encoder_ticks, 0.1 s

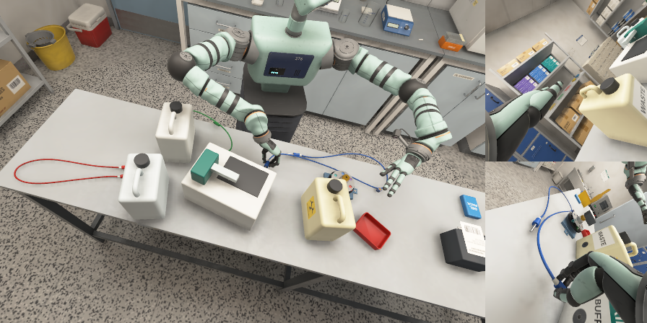R joints 101 63 -97 116 79 -41 33, 496 -88 56, 20 -10 -98, 46 89 0, 10, tips 12 27 104, 21 48 106, 5 50 105. L joints 79 67 -52 76 124 -49 -10, 667 230 227, 33 -32 -89, -67 59 -46, 25, tips 47 -87 62, 23 -121 81, 4 -129 86. Torso joints 236. Base. Camera 987 -288 853, -52 11 -85, 3 99 11
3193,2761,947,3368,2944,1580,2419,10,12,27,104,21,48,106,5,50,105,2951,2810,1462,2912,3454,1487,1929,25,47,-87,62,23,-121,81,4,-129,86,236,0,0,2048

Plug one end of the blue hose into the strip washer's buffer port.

3192,2760,946,3358,2936,1565,2451,0,14,40,100,19,39,103,5,45,102,2951,2810,1462,2912,3454,1487,1929,25,46,-87,62,23,-121,81,3,-129,85,236,0,0,2048
